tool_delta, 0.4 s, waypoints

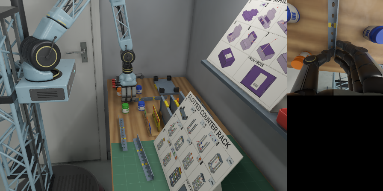R -79 682 1289, 0 100 0, 24 0 -97, 0, tips 0 -13 176, 30 10 179, 0 10 178, -30 8 178. Base. Camera 1509, 1 45 89, 100 -3 0

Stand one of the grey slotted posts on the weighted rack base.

R500500497t500506497i500496499m500496499r500497499 B500500500
